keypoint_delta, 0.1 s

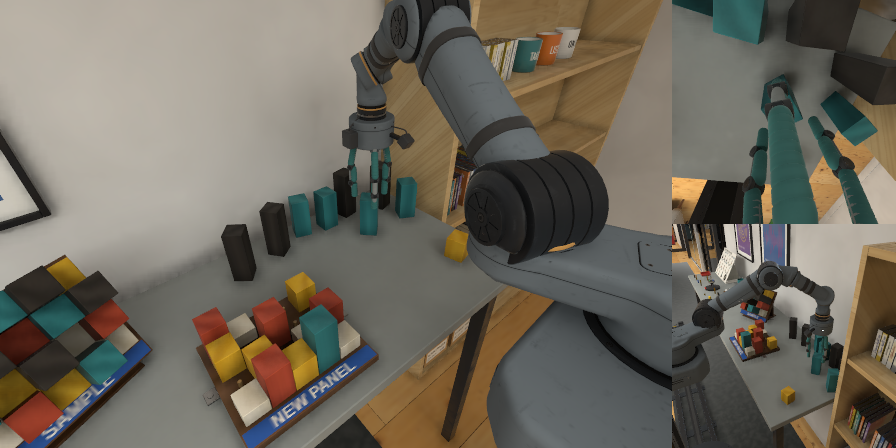R 64 447 759, 0 100 0, -9 0 100, 72. Base. Camera 557, -3 57 82, 100 5 0

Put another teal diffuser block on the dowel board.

R500508500500500502500500502 B500500500
